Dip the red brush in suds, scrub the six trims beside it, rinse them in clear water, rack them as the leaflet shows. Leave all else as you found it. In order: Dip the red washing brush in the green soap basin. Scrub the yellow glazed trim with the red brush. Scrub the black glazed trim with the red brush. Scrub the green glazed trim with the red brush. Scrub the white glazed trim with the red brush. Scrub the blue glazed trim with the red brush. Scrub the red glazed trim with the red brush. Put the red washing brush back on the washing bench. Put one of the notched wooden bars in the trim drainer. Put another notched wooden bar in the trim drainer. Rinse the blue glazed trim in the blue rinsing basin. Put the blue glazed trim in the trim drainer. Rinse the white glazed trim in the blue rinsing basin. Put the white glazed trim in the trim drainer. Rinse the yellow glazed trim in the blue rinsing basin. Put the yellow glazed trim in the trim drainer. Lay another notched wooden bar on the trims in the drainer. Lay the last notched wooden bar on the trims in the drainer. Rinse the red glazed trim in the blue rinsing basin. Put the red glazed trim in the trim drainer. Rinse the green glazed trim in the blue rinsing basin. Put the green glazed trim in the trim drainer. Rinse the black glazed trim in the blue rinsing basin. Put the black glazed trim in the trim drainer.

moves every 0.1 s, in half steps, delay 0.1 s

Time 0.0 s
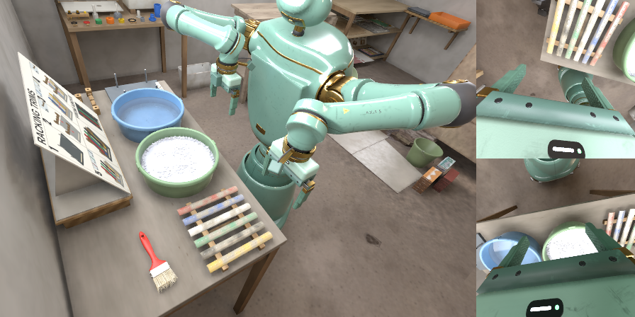C544 R506632447500600500557500418110e457582500 L547628355500600500442500582110e617557362

hold
L501500502 E490495
E464484
R501498502 E431470
R501498501 L500498500 E405458
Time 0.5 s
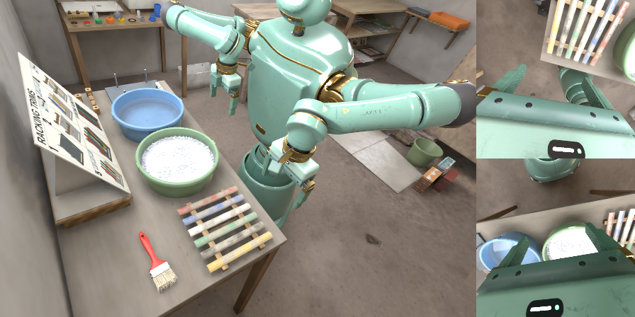C544 R506632447500600500557500418110e457582500 L547628355500600501442500582110e617557362

E396454
E408459
E439473
hold
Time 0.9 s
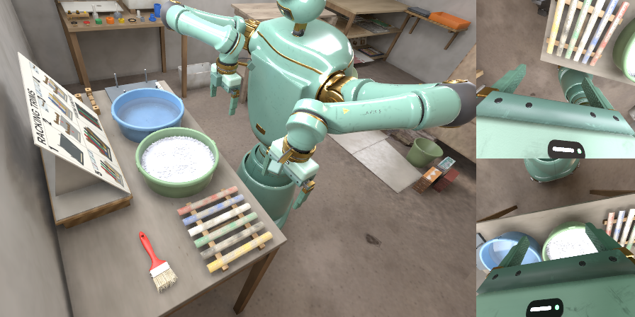C544 R506632447500600500557500418110e457582500 L547628355500600501442500582110e617557362

hold
hold
hold
hold
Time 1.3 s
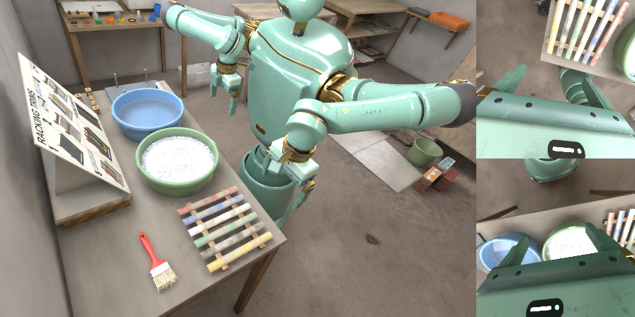C544 R506632447500600500557500418110e457582500 L547628355500600501442500582110e617557362

hold
E499500
E483501
E455503
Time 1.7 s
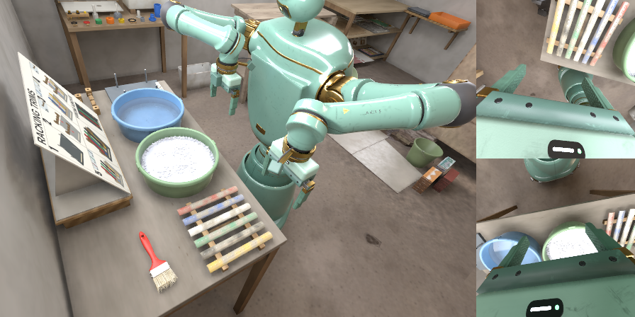C544 R506632447500600500557500418110e457582500 L547628355500600501442500582110e617557362

E425505
E409506
E415505
E441504
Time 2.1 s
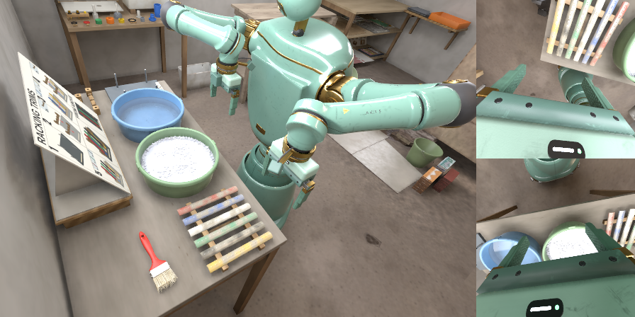C544 R506632447500600500557500418110e457582500 L547628355500600500442500582110e617557362

hold
hold
hold
hold
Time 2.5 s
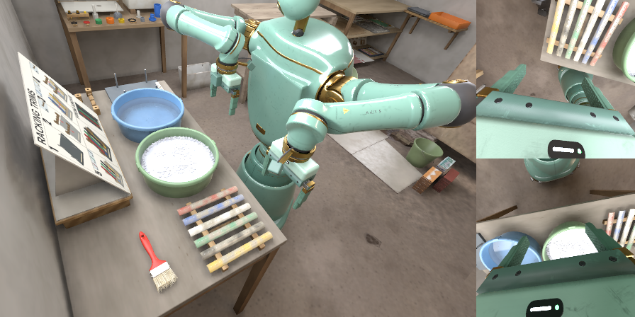C544 R506632447500600500557500418110e457582500 L547628355500600501442500582110e617557362

hold
hold
R489506493499514496497 L526512498500494500500
R477514483497530490492 L552526495500488500500
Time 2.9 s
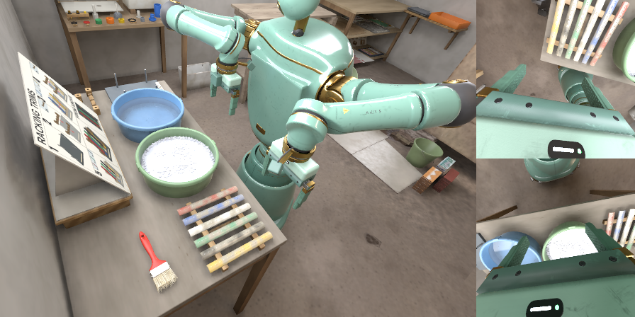C544 R505632447501600500553499415107e457583501 L549629355501600501441500581110e619558362

R466520473494546487500 L576536491500482500500
R457524468494554485495 L589542489498478500500
R455526466493556483500 L590546491498480500500e587560518
R457524466493556483495 L586546494500480498500e570516535
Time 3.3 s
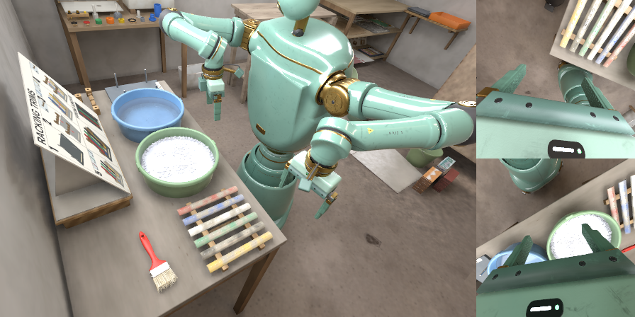C544 R495638439513599492513490401092e454592506 L568639353499600500429499571110e637571364

R455524466493556483500 L590544493500478498500e558480550
R450526465493558483495 L594544493500478498500
R450526463493560483500 L582540492500482498500
R450526461493562483495 L564530493500486498500
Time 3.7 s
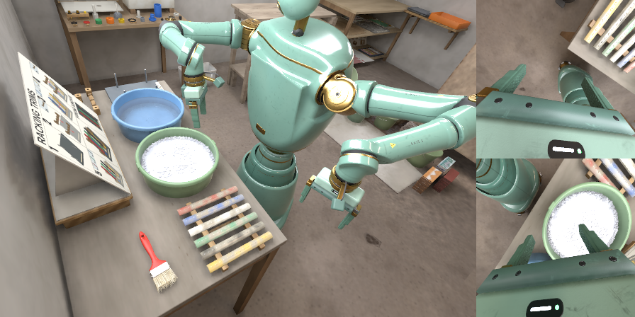C544 R486643433519597482474488404087e453602510 L584648351500600500420500561110e648566374

R450528461493560483500 L538516497500492500500
R448528463493560483495
R448526463493560483500e507550507
R448524461493560483495 L500500500
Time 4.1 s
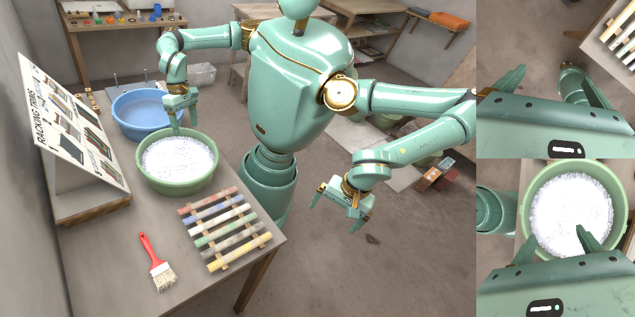C544 R473650424521592468429492430072e454611512 L589650351499600500418499558110e650565377

R448526461492560483500
R450524463492558483500
R457520468494550487500
R468514476497538490500
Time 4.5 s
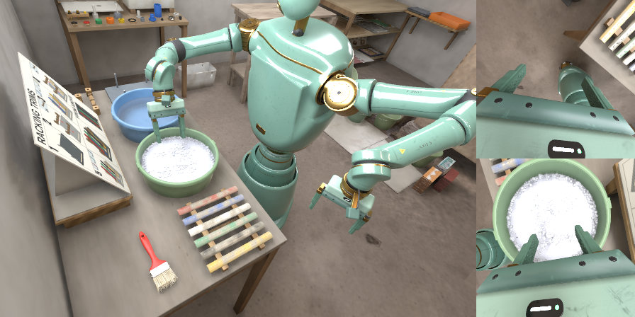C544 R463655417516589457407499463072e456619511 L589650351500600500418500558110e650565377

R482508486497522494500
R493502495498508498497
R500498500498500500497
R502498500
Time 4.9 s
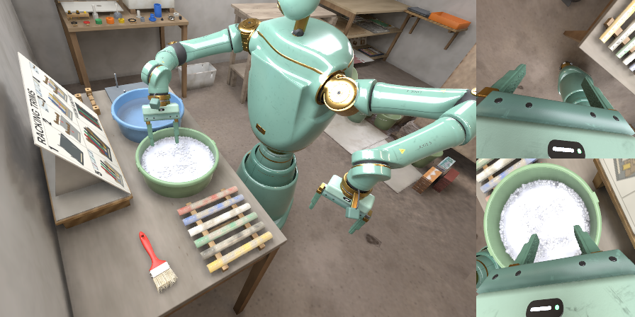C544 R461656415515588454405500469069e456621511 L589650350500600500418500558110e650565377

hold
hold
hold
hold
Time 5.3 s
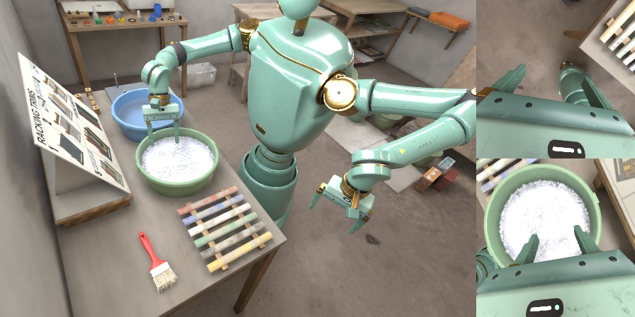C544 R461656415515588454405500469069e456621511 L589650350500600500418500558110e650565377

hold
R502498502
hold
hold
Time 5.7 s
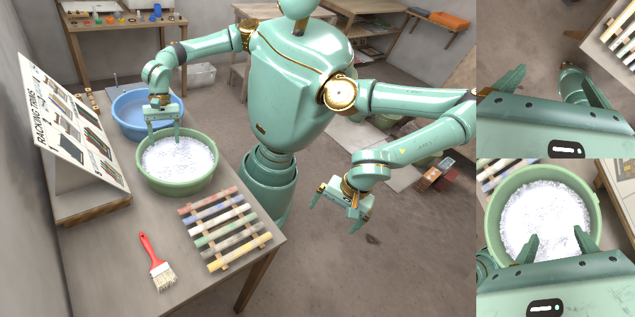C544 R461656415515588454405500469069e456621511 L589650350500600500418500558110e650565377

hold
R500498500 B502502502
B505505508
B509509514
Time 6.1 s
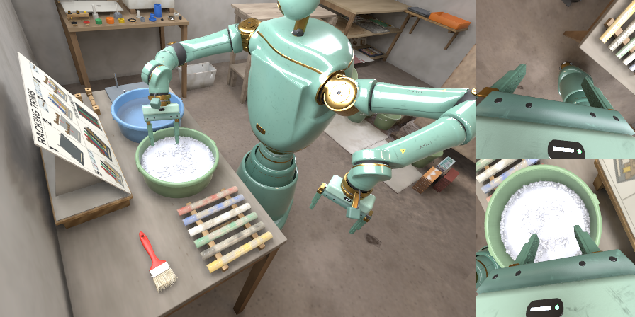C544 R462656413515588454405500468069e456621508 L590650350500600500418500557110e651565376

B514514520
B518518525
B521521530
B523523534
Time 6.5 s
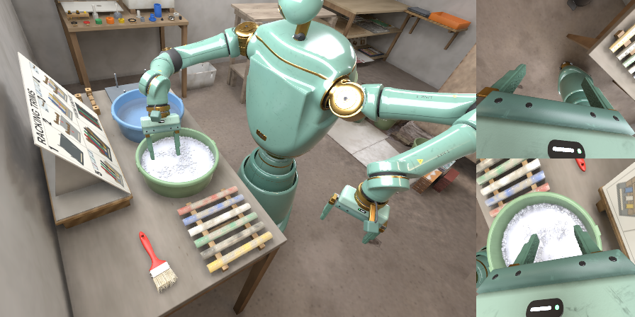C544 R467656391519588456408500460069e453621489 L600650339500600500413500550110e657565371

B524525536
B525526537
B525526536
B524525536
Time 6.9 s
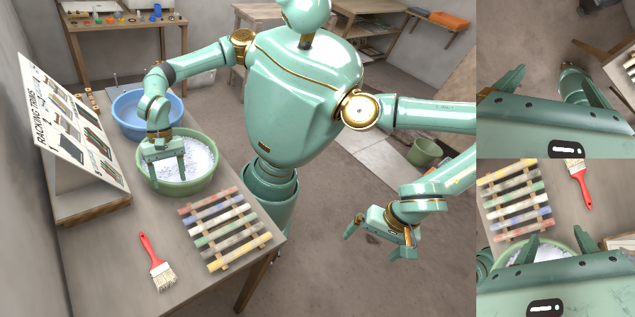C544 R475656367523588458413500452069e452621460 L613650327500600500409500541110e668565365

B523523533
B520520529
B517517525
B514514520
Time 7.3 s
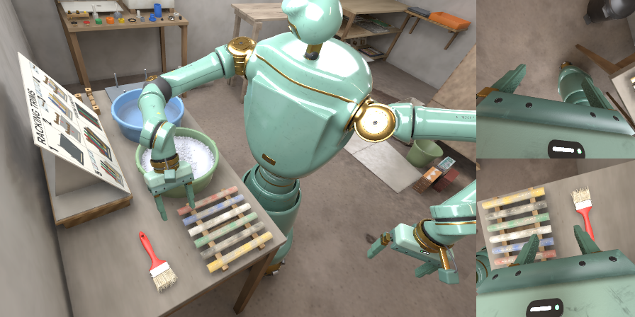C544 R485656344527588461418500443069e453621436 L626650318499600500405499532110e676565361

B510510514
B505505507
hold
hold
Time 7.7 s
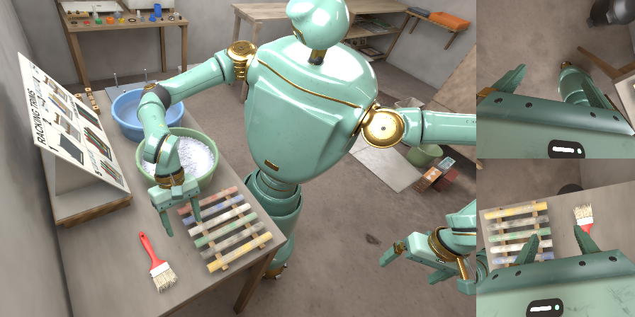C544 R488656339528588461419500442069e454621429 L629650316499600500405499530110e679565360

hold
hold
R480500487
R458500473
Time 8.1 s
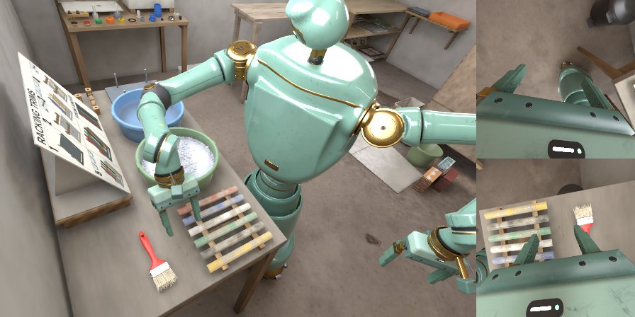C544 R486656338528588461419500442069e454621429 L629650316500600500405500530110e679565360

R438500459
R431500454
R438500459
R454498470
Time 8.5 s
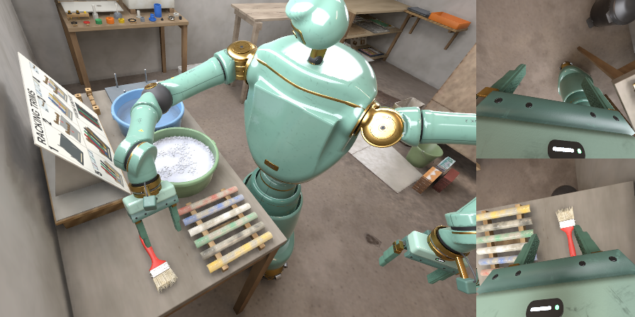C544 R472656330529588461419501442069e457617422 L629650316500600500405500531110e679565360

R474498484
hold
hold
hold
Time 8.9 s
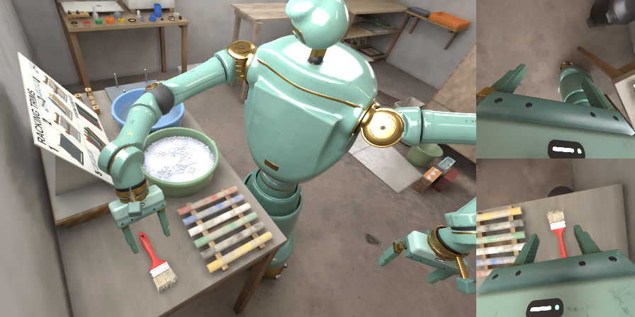C544 R469656328528588461419500442069e458615420 L629650316500600500405500530110e679565360

hold
hold
hold
R503524496
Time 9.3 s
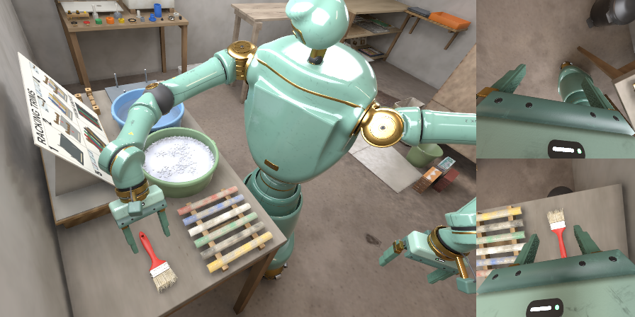C544 R469656327528588461419500442069e458615420 L629650316500600500405500530110e679565360

R506550491
R511572486
R513582484
R511580486
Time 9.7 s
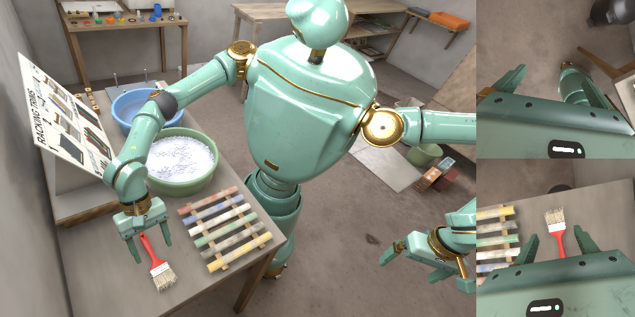C544 R471670325528588461419500442069e462622418 L629650316500600500405500530110e679565360

R510568487
R510554489
R508542491
R503524496
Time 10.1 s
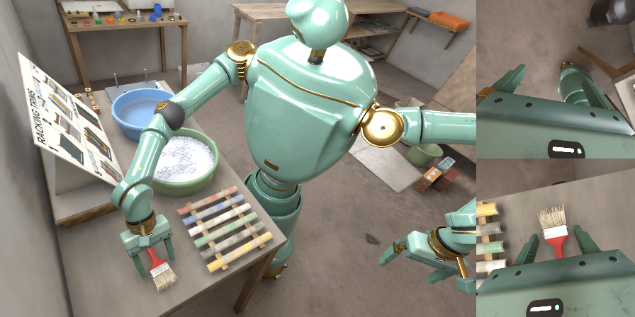C544 R473683322528588461419500442069e468627414 L629650316500600500405500531110e679565360

hold
R500498500
hold
hold
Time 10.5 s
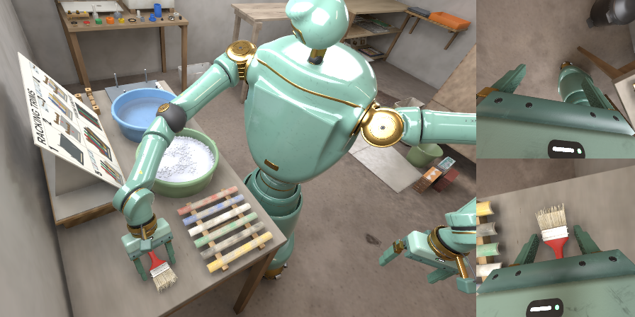C544 R473684322528588461419500442069e468627414 L629650316500600500405500530110e679565360

R500498500500500500460
R500498502500500500460
R500498502500500500460
R500500500500500500490
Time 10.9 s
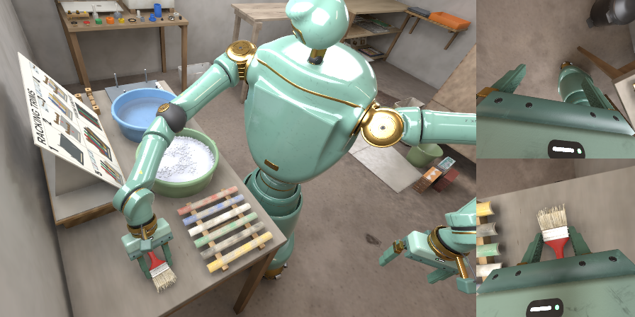C544 R473684322528588461419500442050e468627414 L629650316500600500405500530110e679565360

R500500500500500500490
R502500500500500500490
hold
hold
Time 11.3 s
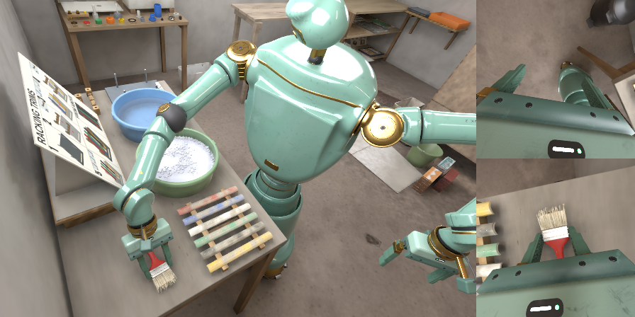C544 R473684322528588461419500442050e468627414 L629650316500600500405500530110e679565360

hold
hold
R495474507
R490444513
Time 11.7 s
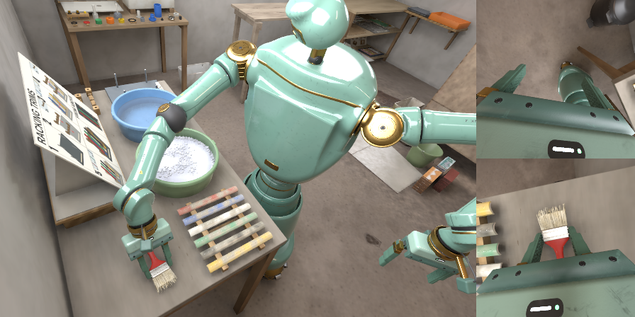C544 R473682322528588461419500442050e467627415 L629650316500600500405500530110e679565360

R487418518
R488408524e466468525
R486404536504506499500
R488408551511516498500
